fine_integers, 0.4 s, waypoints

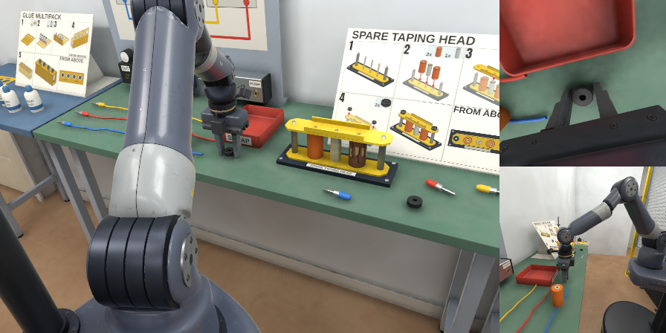R 503 337 12, 0 0 -100, 32 -95 0, 36. Camera -81 -358 565, 57 61 -56, 68 -72 -9
50280,33699,1215,30978,5083,16,3571

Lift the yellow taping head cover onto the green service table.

50334,33730,2494,30989,5084,38,4405
